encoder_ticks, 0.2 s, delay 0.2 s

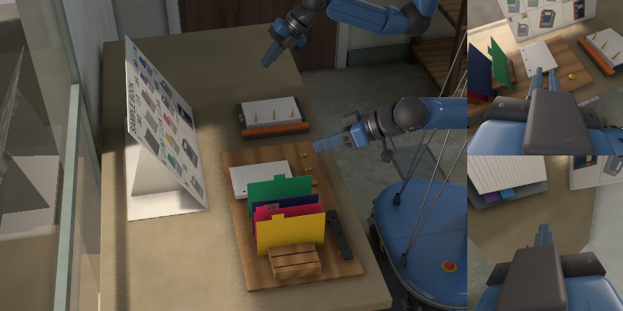R joints -5 7 110 0 -77 -86, 604 -168 108, 64 6 -76, 77 0 64, 0. L joints 16 -9 117 36 -57 -56, 548 236 118, 84 -27 -47, -43 -87 -25, 14. Torso joints 658. Base. Camera 877 1413 1109, -8 -76 -64, -99 14 -5
1988,2131,3296,2047,1174,1072,0,2232,1945,3384,2458,1397,1411,14,658,0,0,2048

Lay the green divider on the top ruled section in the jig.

1988,2131,3296,2046,1174,1072,0,2315,1913,3260,2736,1678,1283,14,658,0,0,2048
